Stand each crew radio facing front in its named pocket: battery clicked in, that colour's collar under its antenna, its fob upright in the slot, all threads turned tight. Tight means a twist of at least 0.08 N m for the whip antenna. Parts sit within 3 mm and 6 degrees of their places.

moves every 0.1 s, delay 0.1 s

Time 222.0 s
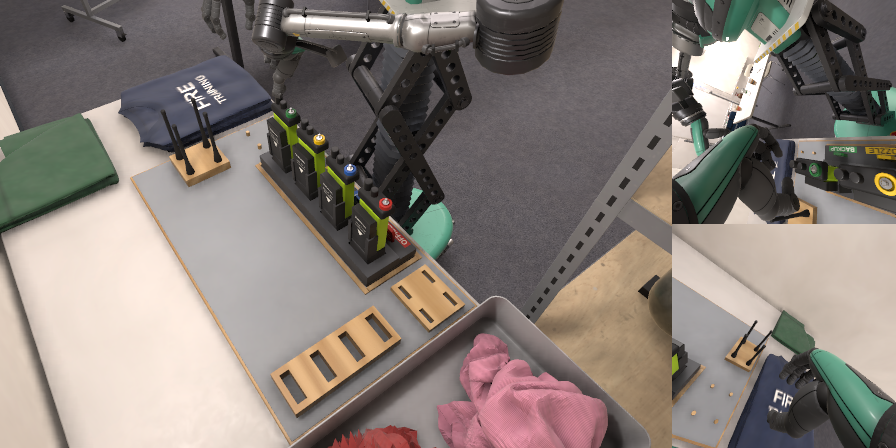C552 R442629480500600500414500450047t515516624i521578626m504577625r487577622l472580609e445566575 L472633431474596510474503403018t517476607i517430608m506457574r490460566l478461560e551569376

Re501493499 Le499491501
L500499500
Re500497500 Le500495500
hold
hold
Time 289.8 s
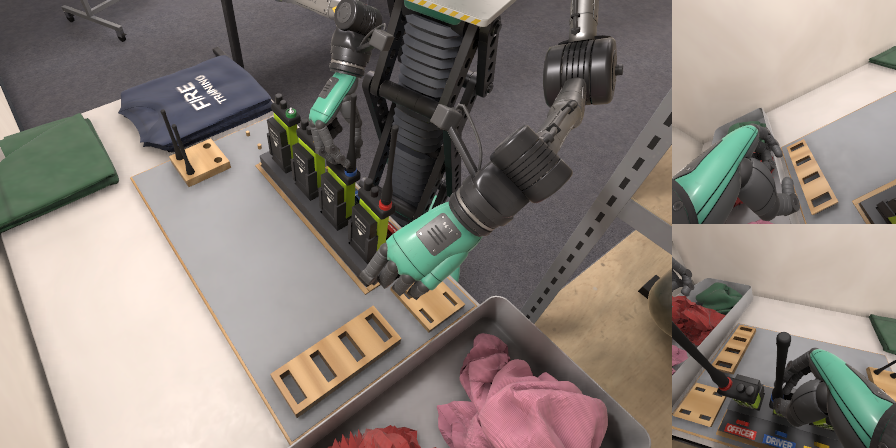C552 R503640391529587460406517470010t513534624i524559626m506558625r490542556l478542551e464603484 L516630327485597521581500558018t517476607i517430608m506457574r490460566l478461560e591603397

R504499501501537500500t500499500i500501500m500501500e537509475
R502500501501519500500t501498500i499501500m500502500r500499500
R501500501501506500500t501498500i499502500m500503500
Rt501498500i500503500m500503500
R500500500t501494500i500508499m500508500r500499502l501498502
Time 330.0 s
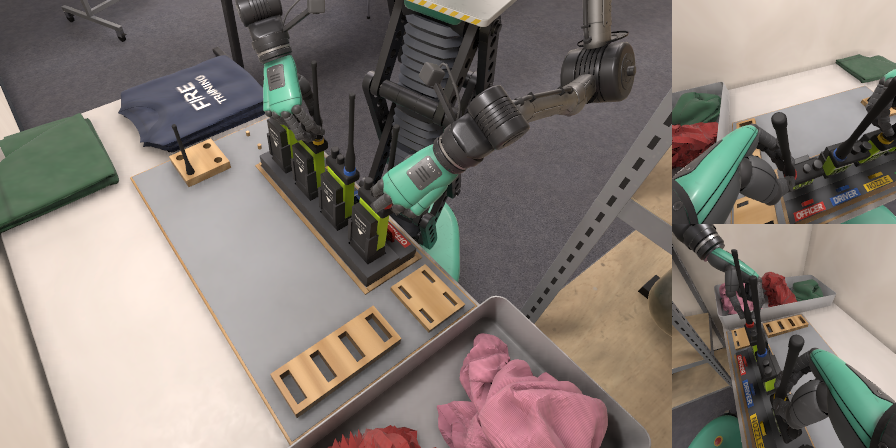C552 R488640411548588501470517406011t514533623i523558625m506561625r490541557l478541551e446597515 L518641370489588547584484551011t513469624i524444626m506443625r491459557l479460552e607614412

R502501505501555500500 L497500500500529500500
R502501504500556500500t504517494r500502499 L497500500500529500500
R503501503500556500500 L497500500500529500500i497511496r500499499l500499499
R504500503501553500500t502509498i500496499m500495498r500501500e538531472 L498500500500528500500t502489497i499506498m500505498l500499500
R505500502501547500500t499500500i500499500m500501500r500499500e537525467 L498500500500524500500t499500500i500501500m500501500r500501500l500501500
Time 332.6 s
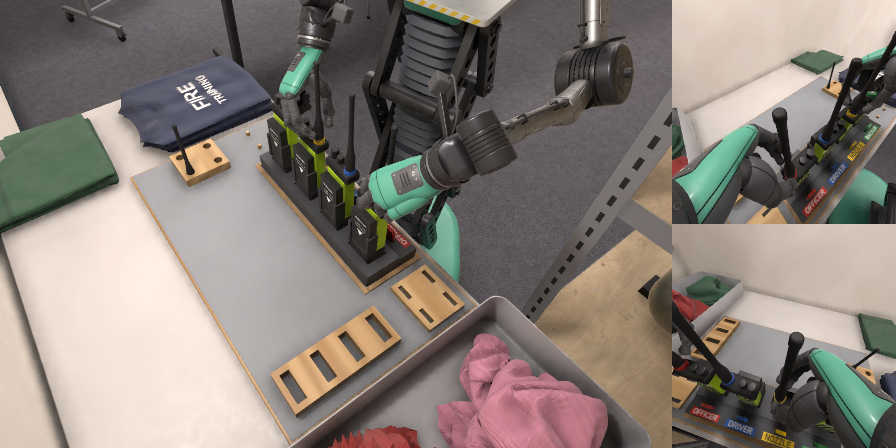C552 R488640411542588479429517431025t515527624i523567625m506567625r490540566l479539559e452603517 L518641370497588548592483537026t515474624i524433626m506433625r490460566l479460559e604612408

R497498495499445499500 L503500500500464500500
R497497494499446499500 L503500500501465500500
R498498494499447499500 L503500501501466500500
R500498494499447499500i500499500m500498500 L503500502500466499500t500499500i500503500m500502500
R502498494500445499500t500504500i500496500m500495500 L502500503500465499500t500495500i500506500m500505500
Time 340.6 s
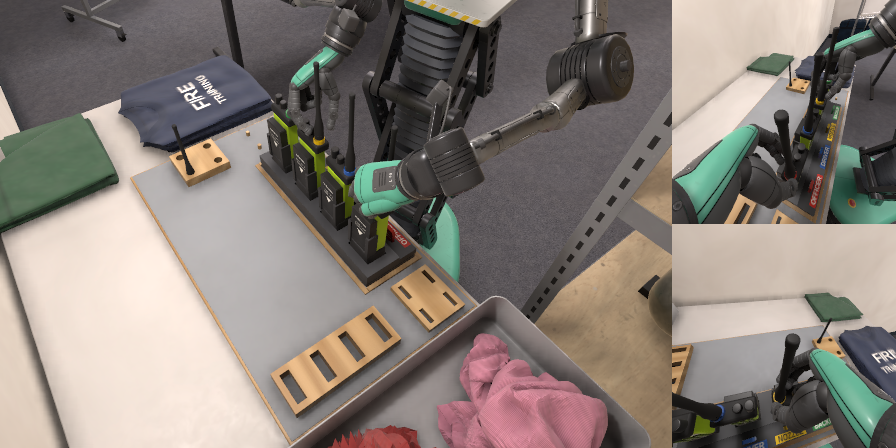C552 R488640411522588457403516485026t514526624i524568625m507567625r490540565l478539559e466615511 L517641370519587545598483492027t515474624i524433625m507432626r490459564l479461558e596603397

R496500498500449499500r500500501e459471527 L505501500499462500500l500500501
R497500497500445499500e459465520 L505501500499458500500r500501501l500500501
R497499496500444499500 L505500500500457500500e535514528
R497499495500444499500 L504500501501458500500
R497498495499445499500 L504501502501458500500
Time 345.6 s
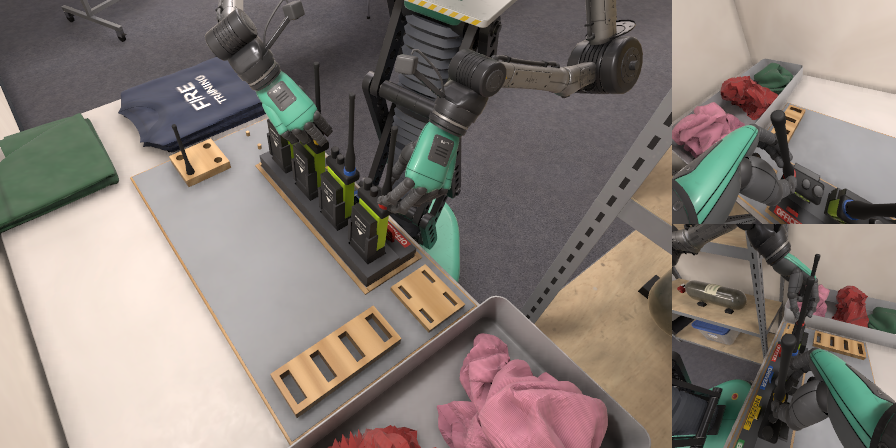C552 R488640410521587544572517432017t515530624i524562625m506562625r490540566l479539560e454594486 L518640371453587513497484599018t515470624i524437625m506439625r490460566l479461559e613620428

R505499498500449500500i500495500m500495500 L499501505501460499500t500501500i500504500m500505500
R503499499500460500500t500498500i500495500m500501500 L499501504500469499500i500504500m500505500
R501499500500478500500t500501500i500499500m500499500 L498501503500483499500i500504500m500500499
Rt500509498i499496498m500496498r500500498l500500499 L498501502501494499500i500504500
Rt501515496i498494497m500493497r500500497l500500497
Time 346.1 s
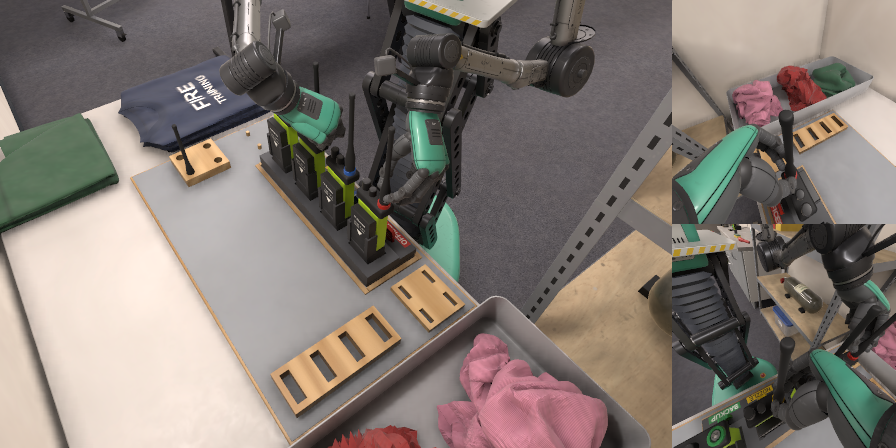C552 R489640410494587548597517482013t515531624i524559626m506559625r490540566l479539559e463588470 L518640371452587491454484587015t514472624i524442625m506442625r490460566l479461559e601625435

R499500500499505500500i498493497l501500497 L498501501500504500500t501493499i499502499m500505499
R498500500500520500500i499493498m499492497r500500497 L499500499500516500500t502485496i498505498m499509498r500500497l500500498
R496500501500536501500r500500497l501501498 L500500498500528499500t502479494i498508497m499511496e528490484
R494501502500549501500t502513496i499493498l500500498 L499500497500538500500t502480493i498508497m499511495r500500497l501500497
R494501503500556500500t503516495i498492497m500491496r500500497l500500498e473517562 L498500497500544500500r500500497
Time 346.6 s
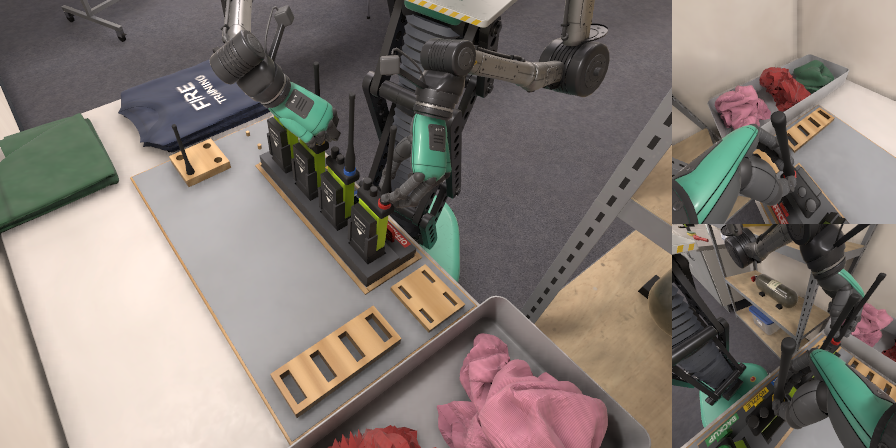C552 R489640410514588546580517442011t514532624i524558625m506559625r491540561l479540555e456593482 L518641371453588508486484598012t514469624i524444625m506442626r490460563l479461557e610621430

R494501505500559500500t503518494i498491496m500490495l500500498 L498500497500546500500m499512494l501499498
R495501506500559500500t504519494m500489495r500500497l500501498 L498500497500546500500r500500497l500500498
R497501506500558500500m499489495l500501498 L498500497501545501500
R499501506500557500500i498491497r499501498l500501498e502513549 L497500498501545501500t503481494r500500497l500500498
R501501507500558500500e515523540 L497500498501545500500
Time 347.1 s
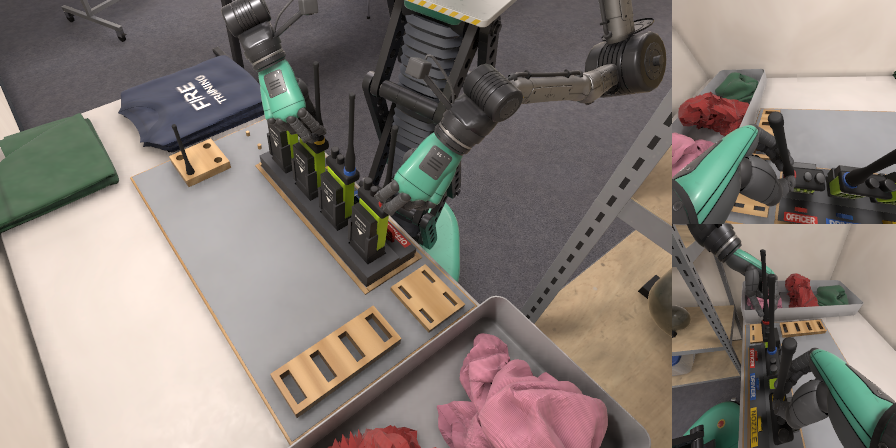C552 R488640411547588511491517402011t514532624i524558625m506559625r490540558l479541552e448599512 L518641370473588540562484577012t514469624i523444625m505442625r491460559l479461554e619610412

R502501507500559500500e525528527 L497500498500545500500
R502501506500559500500r500501499l500501499 L496500499500546500500i499507497r499499499l500499498
R503501505501559501500 L496500500500547500500
R504501503501560501500 L496500501500547500500
R505501502500559500500t503513496i499493498m500492497r500501500e549530470 L496500501500545500500t501486496i499505498m500508496
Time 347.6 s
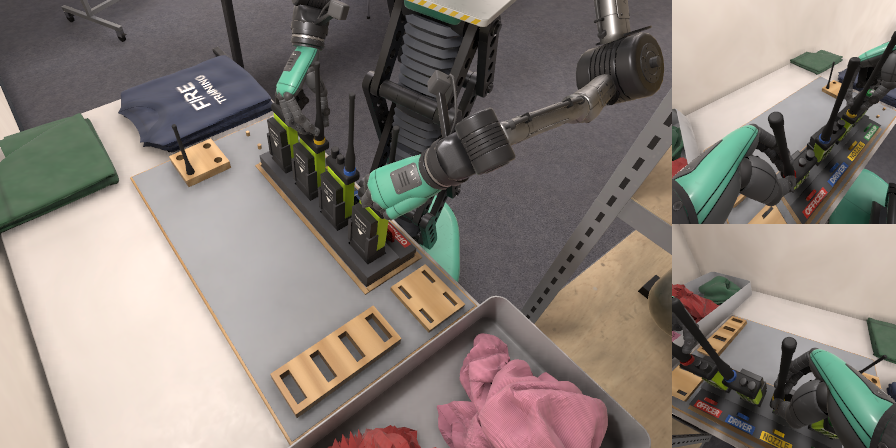C552 R488640412533588465410517459011t514532624i524558625m506559625r490541556l478542551e465615517 L518641370511588546598484508012t514469624i523444625m505443625r490459557l478459551e603603398

R505501501500552500500t501504499i500498499m500498499r499500500e546522466 L497500502500540500500t500496499i500501500m500503499
R505500501501542501500t500499500i500501500m500501500r500499500e539514467 L498500501500532500500t500501500i500499500m500499500l500500501
R504500500501525501500t500499500i500502500m500502500e524506478 L499499501500519500500t500501500i500499500m500498500
Rt500498500i499502500m500502500 Lt500502500i500498500m500498500
Rt501498500i500502500m500503500 L500500500t500503500i500498500m500497500
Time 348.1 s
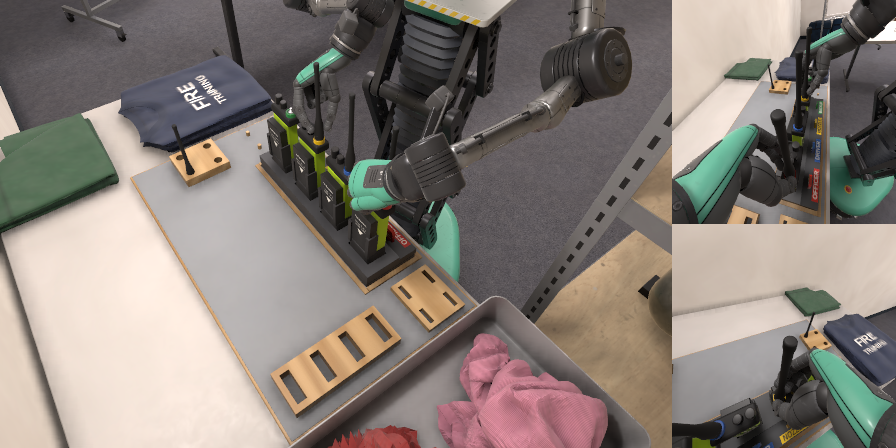C552 R488640412507587452403517517015t514530624i524560625m506561625r490541556l478542551e481621506 L518641370531588537591484463016t514471624i524440625m505441625r490459557l478459552e589598392

Rt501494500i500507500m500507500r500500502l500499501 Lt500505500i500493500m500492500r500500502l501500501
Rt501496500r500499503l501497503 Lt500502500i500492500l500500503
Rt501498500m500503500r500500507l501498505 Li500494500m501495500r500501506l500500503
R500500500500496500500r500500506 L500500500500497500500t501499500i500498500l500501502
R498500500500482499500r500500503l500500502 L501500499500485500500r500500504l500500502
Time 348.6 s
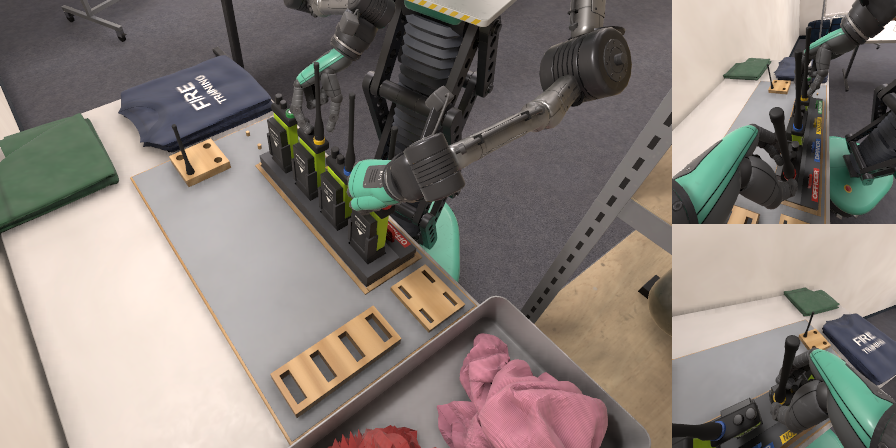C552 R489640412507588452403516515026t515526624i524567625m506568625r490540563l479539555e480621506 L518641370530588537592484464027t514474624i524432625m506433625r490460563l478460555e589598393

R497501501501466499500r500500502l500500503 L503500499500471499500r500500502
R496501500500452499500r500500502e456481533 L505500499500460499500r500500502l501500502
R496500499500444499500e450473532 L505500499500454500500r500500502e547516522
R496499498500441499500r500500502l500500502e452467524 L505500499500451500500e547515526
R497498497499440499500 L505500500500451500500l500500501
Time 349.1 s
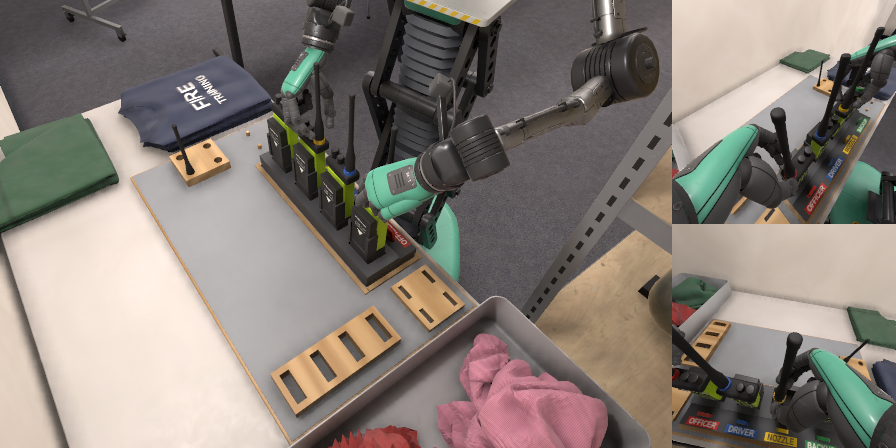C552 R488641412540588475423518439026t515526624i524567625m506567625r490540565l478539559e460611518 L518641370500588548594483531026t515474624i524433625m506433625r490460566l479460558e609605402

R497498495499441499500 L504500501500452500500
R497498494499443499500 L504500502501452500500
R499498494499444499500 L503499503501453500500l500501501e514515530
R500499494499443499500t500501500i500497500m500497500 L502500504501453500500t500498500i500502500m500502500
R502499495499442499500t500504500i500495500m500495500 L502500504500452500500t500495500i500504500m500505500l501501501
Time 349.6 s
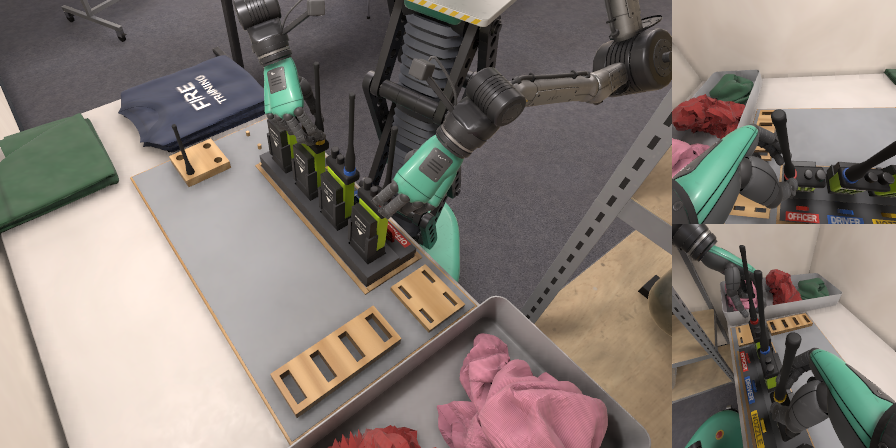C552 R488641411543588522512518402025t515526624i524566625m506567625r490540566l478539560e449599507 L519641370464588531539483591026t515473624i524433625m506433625r490460566l478461559e621612417

R503498495499441499500i500495500m500495500 L501500504500451500500i500504500m500505500
R504498495500440499500t500504500i500494500m500495500 L501501505501450499500t500496500i500505500m500505500
R505499496500441499500t500504501i500494500m500500499 L500501505501450499500t500501500i500505500m500505500
R505499498500447500500i500494500 L499500505500455499500i500505500m500505500
R504499500499455500500t500502500i499497500m500502500 L498501505500463499500i500505500m500505500
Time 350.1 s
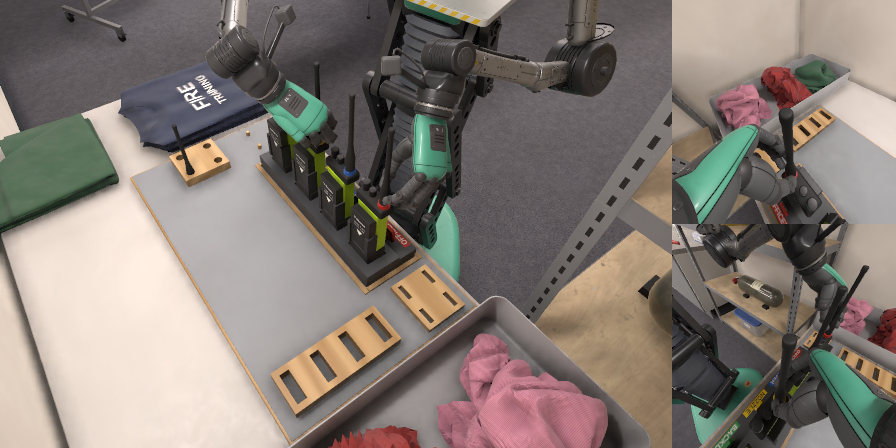C552 R489640410506587549590517460014t515531625i524558626m506563625r490540566l478539560e459591476 L519640371452587493457483589016t515471624i524441625m506441626r490460566l479461559e604623433

R502499500499472500500t500507497i499496498m500495499r500500499l501500499 L497501504501477499500i500505500m500505500
Rt501515495i498494497m500491498r500500497l501500497 L497501502501490499500i500505500m500501500
Rt502520492i498491496m500489496 L498501501t501495499i500501499m500502498e497500496
R499500500500502500500t501517494i499493497m500492497r500500497l501500497 L499501501500502499500t502487497i499503498m500505497r500500498l500499498
R498500500500515501500t501513496i499495499m500494498r500500497l501500498 L500501499500513500500t502480495i498507497m499509496r500500497l500500497
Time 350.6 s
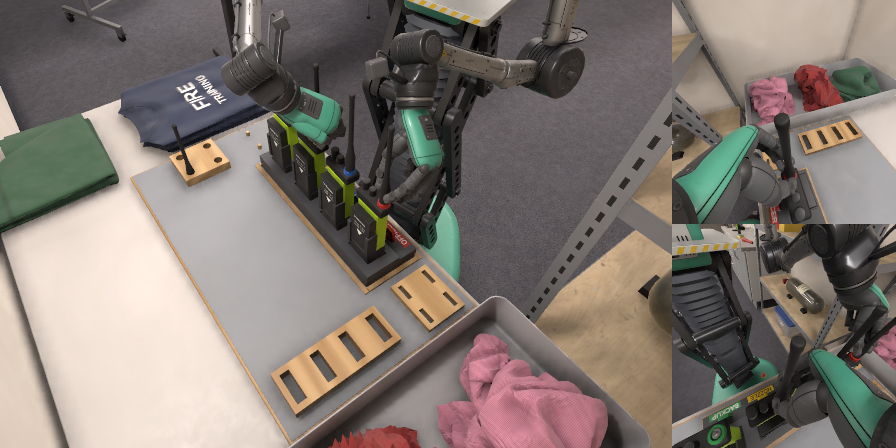C552 R489640410494588548597516483010t516533624i524556625m506561625r490540563l479539557e463588470 L518640371455588483440484578013t515471624i524444625m506443625r490460566l479461559e597625434

R497500500500531501500r500500497l500500498 L500500498501526500500t502485496i498506498m499508497r500500497l501500497
R495500502500546500500i499495498m499493497r500500497l500500498 L500500497501538500500r500500497l501500498
R494501503500555500500m499492497r500500497l500500498 L499500497500545500500t502485495i498507497m500510495r500500497l501499498e542483476
R494501504501559500500t502515495l500501498 L498500496500548500500m500509496r500500497l500500498
R496501505501559500500t502518494i498494498m500491496r500501498l500501498e482512565 L498500496500548500500t502483495i499508497m500510495r500500497l500500498
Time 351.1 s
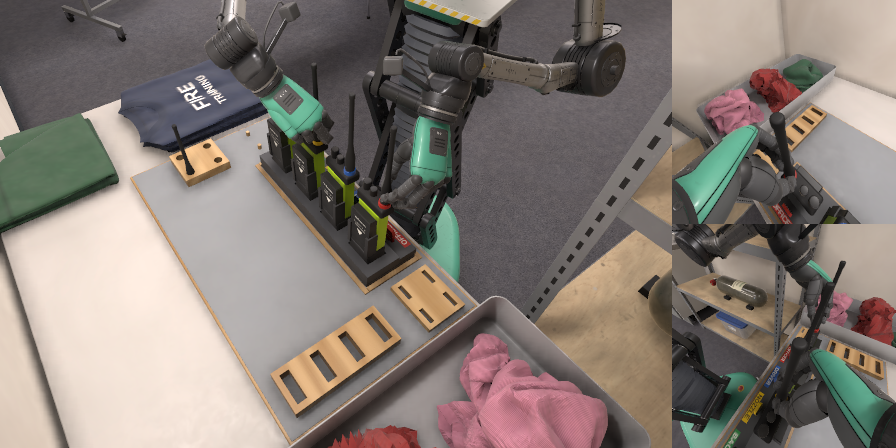C552 R488640410529587538555517419010t515533624i524556625m506561625r491540559l479540553e452597493 L518641371455588515500484599012t514470624i523444625m506443625r490460561l479460555e615618425

R497501506500559500500m500490496 L498500497501547501500t502481494m499511495r500499497l500500498
R498501506500558500500r499501498l500501499 L497500497501547501500t502480494i499509497r500499497l500499498
R499501507500557500500r499501499l500501499 L497500497500546501500l500499498
R500502507501556500500 L496500498500546501500i498508497r500499498
R501502506501557500500r500502499l500501499 L496500498501546500500
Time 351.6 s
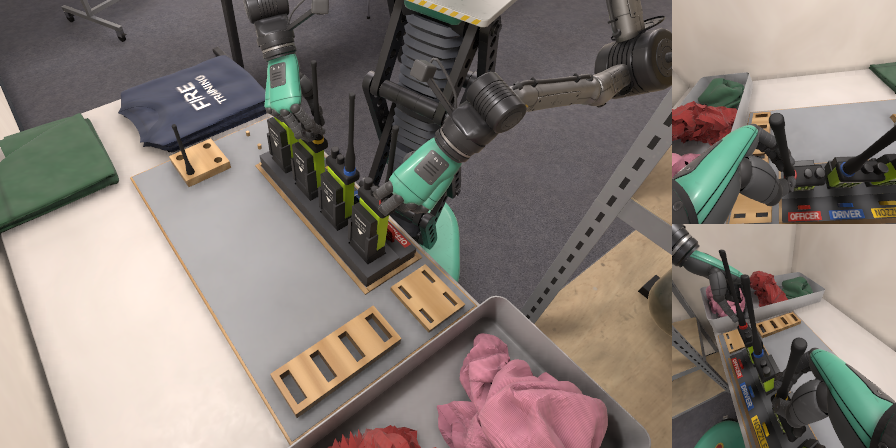C552 R488640412548588495459517410010t515534624i523556625m507561625r490541557l478541551e450602518 L518641370480588543573484567011t514470624i524444625m505443626r490459557l478459552e619607408

R502502504501558500500 L496500498501548500500t503481494r500499499l500499499
R504502503501560501500 L496500499500548500500
R505502503501560501500t502516494m499491496 L495500501500548500500t503483495i498508497m500511495
R506501503501555501500t501507498i500497499m499496499 L496500502500545500500t501492498i499503499m500505498
R505501502501548500500t500499500i500501500m501500500e544519465 L497500502500539500500t499500500i500499500m500499500l500501501
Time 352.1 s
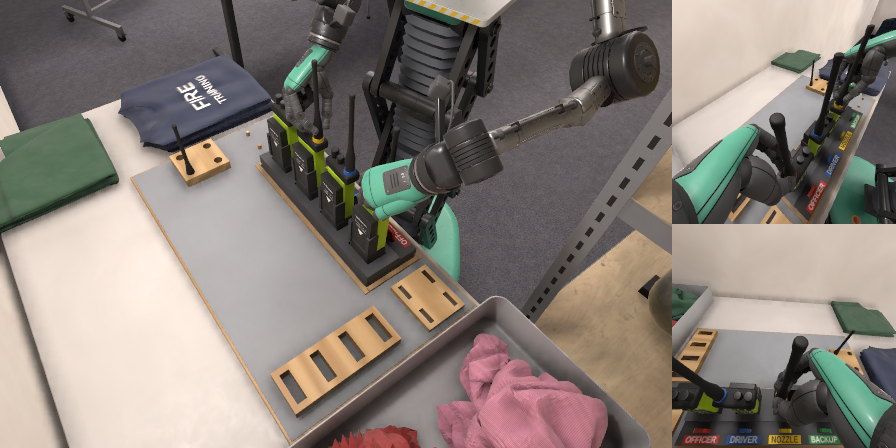C552 R488640412520587456402517488010t515533624i524556625m506562625r490543556l478542551e471618512 L518641370519588544598483491012t514470624i524444625m505443626r490458556l478458551e598601395

R505501502501532500500m500501500e529509474 L499500501500526500500t500501500
R503501501501514500500t501499500i500502500m500501500 L500500501t500502500i500499500m500498500
Rt501499500i500502500m500502500 L500499501500502500500t500502500i500499500m500497500
Rt500497500i500503500m500504500 Lt500504500i500497500m500495500
Rt500494500i500509500m500504500r500498503l500498504 Lt500504500i500491499m500492500r500500503l501501503
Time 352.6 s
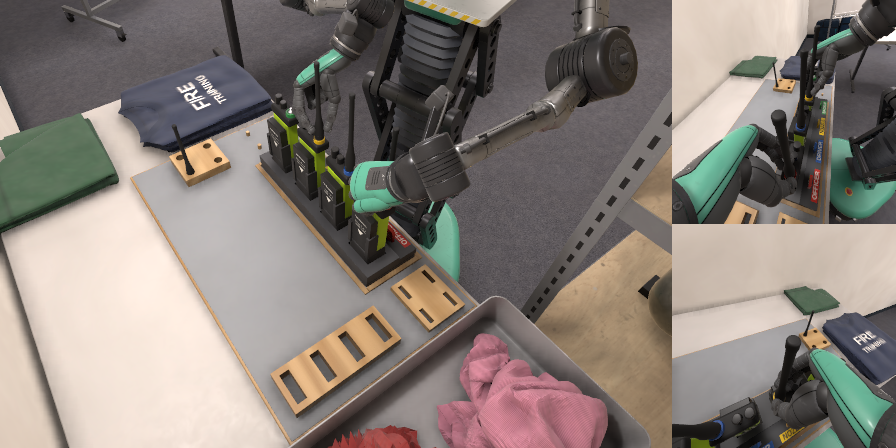C552 R489641412507588452403517517017t515530624i524560626m507565625r490543556l478542551e479620506 L518641370529588539593483468019t514473624i524440626m505439626r490458556l478459552e591598392

Rt500495500i499510499r500498506l500499503 Lt501502500i500490499r500501504
Rt500498500i500506500r500500505l501498506 Lt501499500i500494500m501496500r500501507
Ri500501500r500500503l501500503 Ll500501505
R499500500500490502500r500500502l500500503 L501500500500490500500i500501501r500501504
R498501500499475504500r500500502l500500502 L502500499500477500500i500501500r500500502
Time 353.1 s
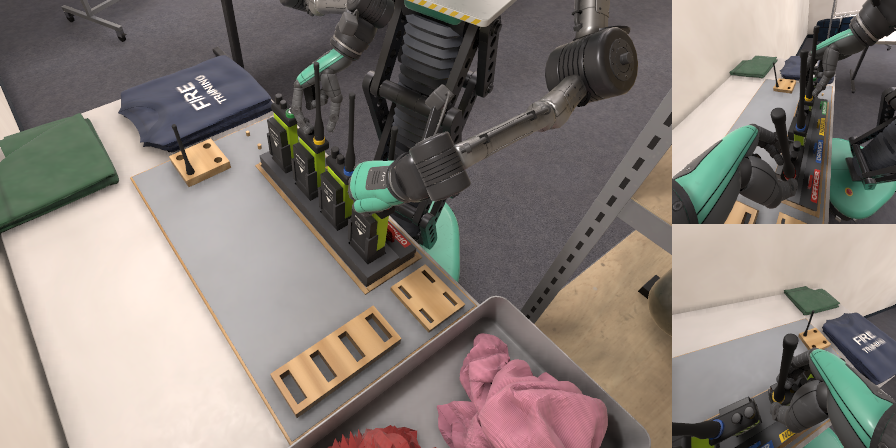C552 R489641412509588453402516512027t515526624i524568625m507567625r490541562l478540557e478620506 L518641370527588540595483473027t515474624i524432626m506433626r490460564l478461558e592599393

R497501500498460505500r500500502 L504500498500464500500r500500502
R497500500497450505500r500500502e452475538 L505500499500455500500l501500501
R497500499495446504500l500500501 L506500500500451500500e549513524
R497501499495444502500r500499501 L505500501500450500500t500499500i500501500m500502500
R497500498496446501500r500499501 L504499501500453500500t500495500i500505500m500506500
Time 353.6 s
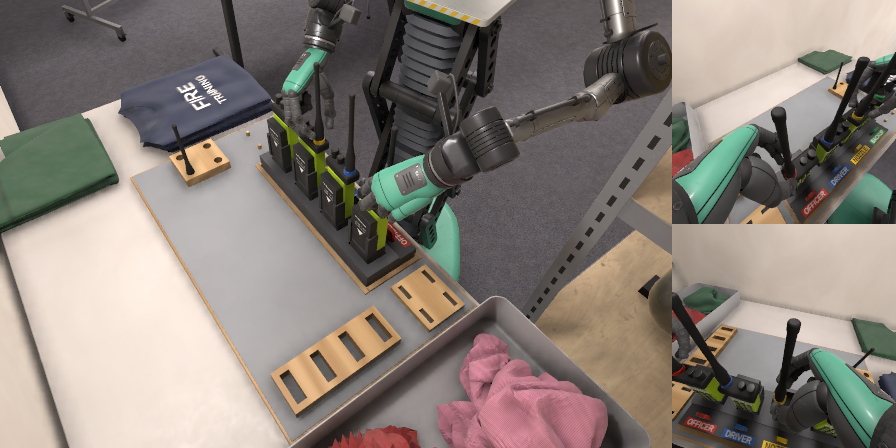C552 R489642412537587469426507433026t515526624i524568625m507567625r490541565l478540559e456607522 L519642370492588547587483547026t515473624i524433625m506433626r490460566l479461560e615605403

R496499497497450499500l501499501 L503499502500456500500
R496499495499453499500 L503500502501458500500t500495500i500505500m500506500
R496498495499454499500 L502501503501459500500t500495500i500505500m500506500e505517527
R497498494499454499500 L501500503501460500500t501500500i500505500m500506500
R499498494500452499500 L501500503500462500500t501501500i500505500m500501499
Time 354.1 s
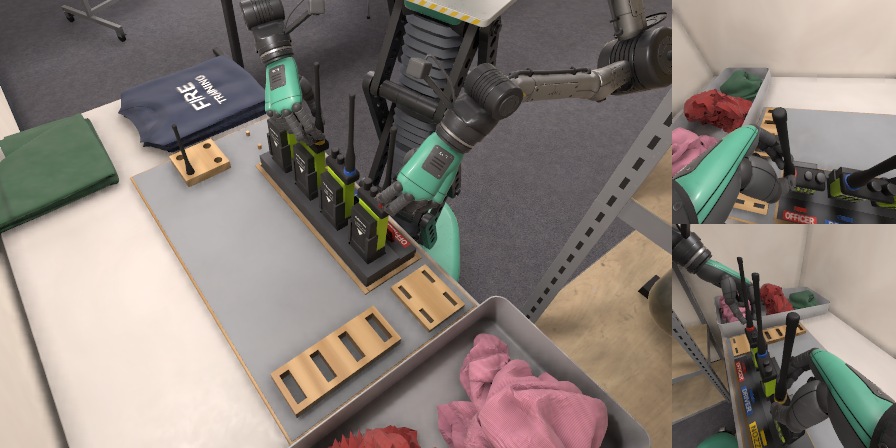C552 R488642411549587506502506400026t515526624i524568625m507567625r490540566l479539560e444593515 L519641370461588529532484593013t514469625i524440626m506441626r490460566l479461560e622611416

R501498494500449499500 L500501503500465500500t501495498i499501499m500503498
R503498494500445499500 L500501503501476500500t502485496i499503498m500505497r500500498l500499498
R504498495500444499500 L500501501501489499500t503479493i498507497m499509496r500500497l500500497
R505498495500448499500 Lt504478493i498509497m499511495l501500497
R505499497500455500500 L500501500m499512495r500500497l501500497
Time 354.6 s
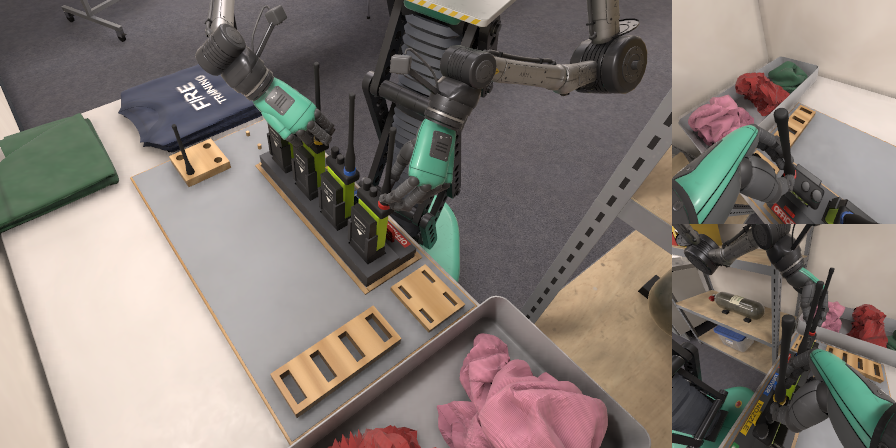C552 R488641410526586544582505442026t515526624i524568625m507567625r490540566l479539560e453590483 L518641370454588513498484599011t513467624i524441625m506441626r491460563l479461557e617617423

R503499499500470500500 L500501500501509500500r500500497
R501500500500486501500 L499501499501522500500l500500498
L498501498500534499500r499500497l500500498
L497502497500542499500
R499500500 L496501497501545500500t505479493r500499497l500499498
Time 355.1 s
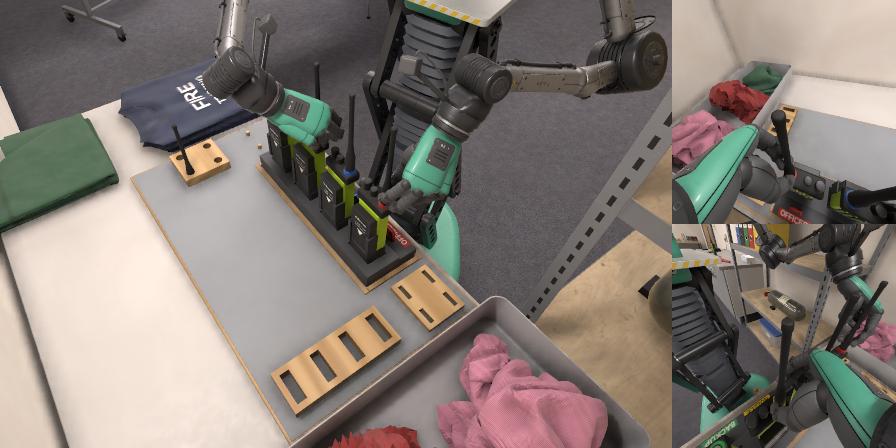C552 R489641410512586549594505467026t515526624i524568625m507567625r490540566l479539560e459587473 L519641370464588531539484591011t513467624i523442625m506441626r490460559l479461553e622610415

L496501497501546501500
L496501498501546501500
L496501499500545500500r499499499l500499499
L495501500500545500500
L495501501500546500500
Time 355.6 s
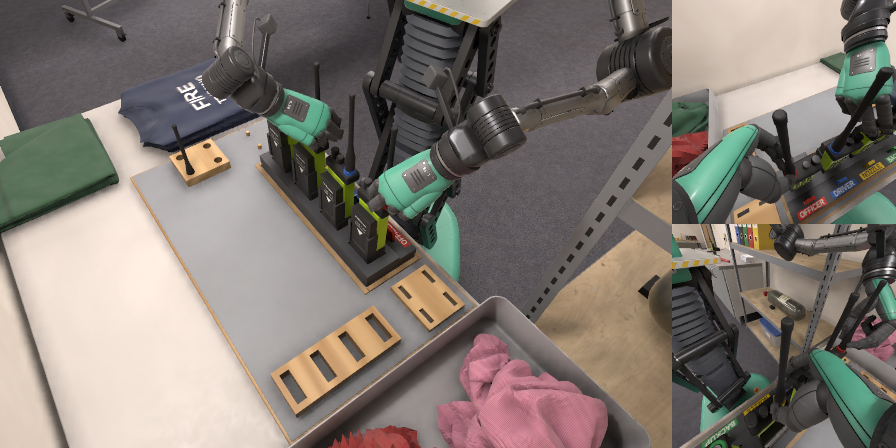C552 R489641410512586549594506467026t515526624i524568625m507567625r490540566l479539560e459587473 L518641370498588548592483535011t514467624i523442625m506441626r490458557l478459552e612603400

L496501502500546500500t503479493r500499499l500499499
L497501503500546500500t503481493i499507497m499510495
L497501503500542500500t501491498i499503499m500505498
L497501502500537500500t500501500i500499500m501500500r500501501l500501501
L499501502500524500500m500499500
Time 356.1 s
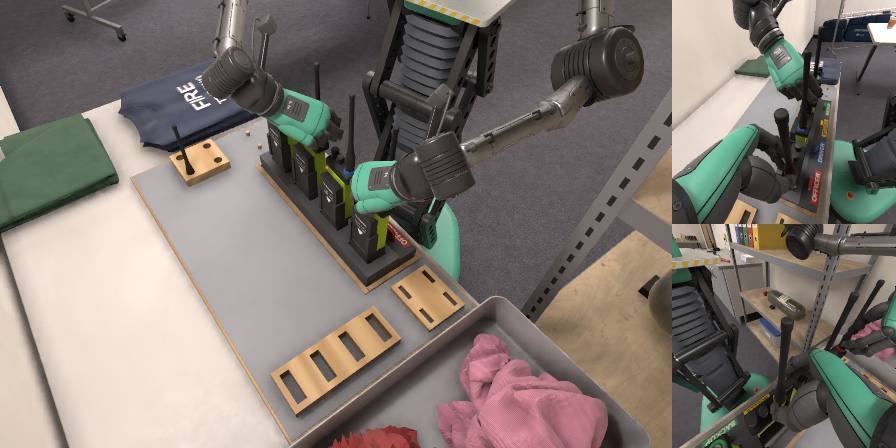C552 R489641410512586549594506467026t515526624i524568625m507567625r490540566l479539560e459587473 L518641370532588536591484461013t515469625i524441625m506442625r490458556l478458551e589597391

L500500501500511500500t499501499i500499500m500497500
Lt499501500i500498500m500497500
Lt500504500i500496500m500495500
Lt500505500i500493500m500493500r500500502l501501503
Lt501503500i500495500r500501506
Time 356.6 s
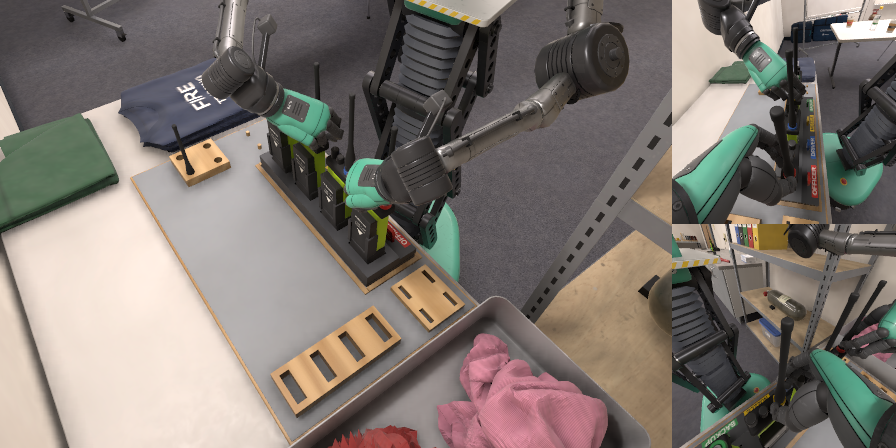C552 R489641410512586549594506467026t515526624i524568625m507567625r490540566l479539560e459587473 L518641370535588533586484452023t514473624i524435625m506435625r490459558l478460552e586596391

Rm499499500 Lm500497500
Rt500504500i500496500m499495500 Lr500500504l501502503
R500500500499500499500m500495500 Lr500500502
Rt500504500i500496500m500495500 Lr500500502l501501502
Rt500504500i500495500m500495500 Lr500500502l500500502
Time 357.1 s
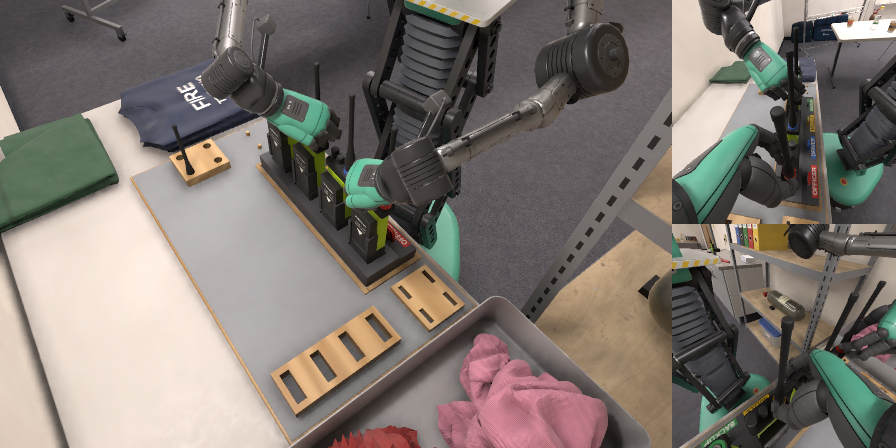C552 R489641410513586548594505467018t515530624i524564625m506562625r490540566l479539560e459588473 L518641370535588533586483452027t515474625i524433625m506432626r490460564l479462557e586596391

Rt500504500m500495500
Rt500504500i500495500m500494500 Lr500500501
Rt500499500i500495500m500500499 Ll500499501
Rt500503499i500499499m500497498
R500500501500504500500t501512496i499496498m500494497r500500499l500500498 Ll500499501
R499500501500510500500t502519494i498494497m499491496r500500497l500500497
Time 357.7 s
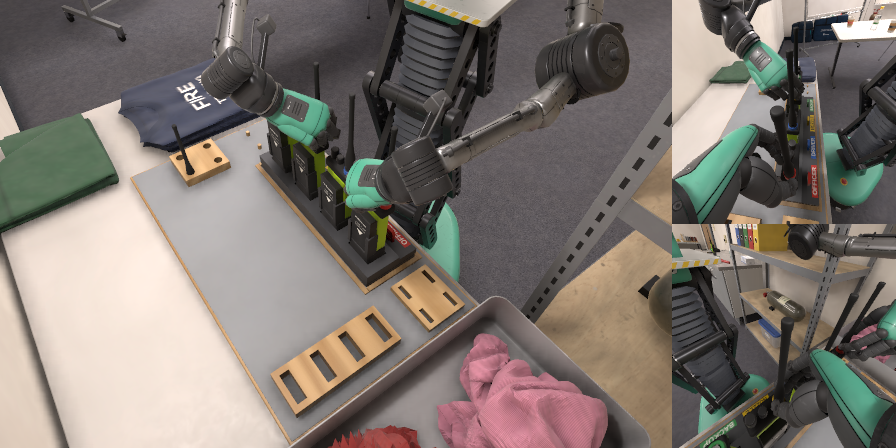C552 R489641410513587548594505466013t515531624i524559625m506559625r490540566l479539560e459588474 L518641370535588533586484453027t515474625i524433625m506432626r490460566l479461559e586596391

R498500501500517500500t502517495m499492497l501500497
R498500502500523500500r500500497l501501497e482506529
R497500502500530500500i499493498r500500497
R497500503500536500500t503517494i499492497m500490496r500500497l500500498
R497501504500539500500t504519493i499491497m500489495r500500497l500500498
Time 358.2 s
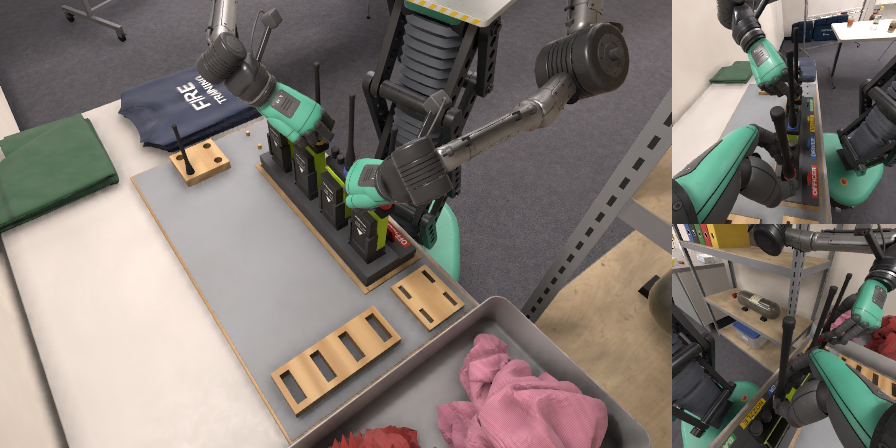C552 R488641410531587540574505433011t514533624i524559625m506559626r490540561l479540555e450592490 L518641370535588533586484453027t515474625i524433625m506432626r490460566l478461560e586596391

R497501504500539499500t505521492i498490496m500488494l500500498
R498500504500532499500m499487494r500501497l500501498
R500500503500522500500l500501498
R501500502500516500500m498486493
R500501501500514500500t508519493m499485493r499501499l500501499e496497514
